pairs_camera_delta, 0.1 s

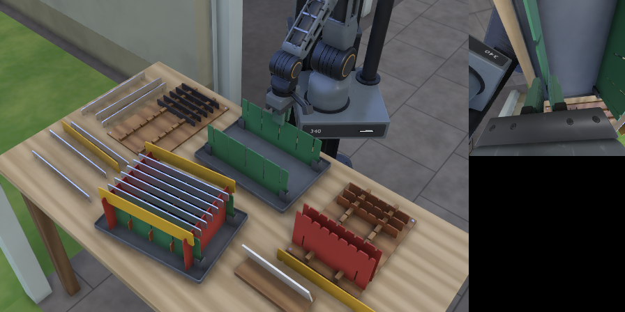R 140 -116 1535, -1 70 71, -65 54 -54, 15. Base. Camera 1952, 0 -70 -71

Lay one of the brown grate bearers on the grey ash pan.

position x=+17 y=+4 z=-18 rotation rx=+0.1 ry=+0.0 rz=-0.1 grip=+21 | base forward=+0 left=+0 turn_left=+0.0
